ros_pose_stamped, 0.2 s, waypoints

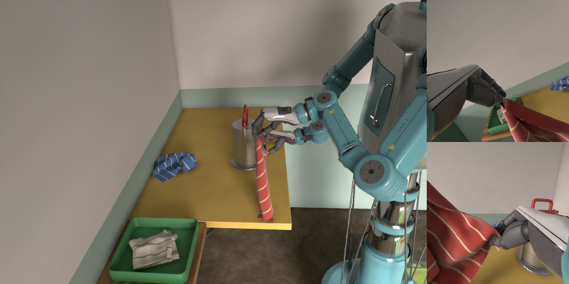R 473 -81 164, 65 42 -63, 74 -52 42, 0, tips 14 37 125, 23 49 125, 4 47 125. L 482 90 339, 57 -13 -81, -82 -22 -53, 0, tips 12 -43 124, 21 -47 124, 4 -50 125. Base. Camera 449 1076 865, 15 -86 -48, -99 -13 -8
right_pose: {position: {x: 0.4728, y: -0.0809, z: 0.1639}, orientation: {x: 0.757, y: 0.492, z: 0.430, w: 0.001}}
right_gripper: {position: 0.0000}
right_thumb: {thumb_x: 0.0144, thumb_y: 0.0375, thumb_z: 0.1254}
right_index: {index_x: 0.0228, index_y: 0.0493, index_z: 0.1254}
right_middle: {middle_x: 0.0042, middle_y: 0.0469, middle_z: 0.1253}
left_pose: {position: {x: 0.4821, y: 0.0896, z: 0.3395}, orientation: {x: -0.732, y: 0.609, z: -0.273, w: 0.136}}
left_gripper: {position: 0.0000}
left_thumb: {thumb_x: 0.0117, thumb_y: -0.0427, thumb_z: 0.1237}
left_index: {index_x: 0.0211, index_y: -0.0467, index_z: 0.1244}
left_middle: {middle_x: 0.0042, middle_y: -0.0499, middle_z: 0.1253}
base: {forward: 0.0000, left: 0.0000, turn_left: 0.000}

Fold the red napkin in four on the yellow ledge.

right_pose: {position: {x: 0.4457, y: -0.1047, z: 0.2039}, orientation: {x: 0.717, y: 0.578, z: 0.380, w: 0.086}}
right_gripper: {position: 0.0001}
right_thumb: {thumb_x: 0.0167, thumb_y: 0.0587, thumb_z: 0.1173}
right_index: {index_x: 0.0196, index_y: 0.0359, index_z: 0.1195}
right_middle: {middle_x: 0.0045, middle_y: 0.0417, middle_z: 0.1223}
left_pose: {position: {x: 0.4540, y: 0.1111, z: 0.3295}, orientation: {x: -0.657, y: 0.666, z: -0.337, w: 0.102}}
left_gripper: {position: 0.0003}
left_thumb: {thumb_x: 0.0169, thumb_y: -0.0586, thumb_z: 0.1177}
left_index: {index_x: 0.0201, index_y: -0.0387, index_z: 0.1209}
left_middle: {middle_x: 0.0048, middle_y: -0.0448, middle_z: 0.1226}
base: {forward: 0.0002, left: 0.0001, turn_left: 0.000}
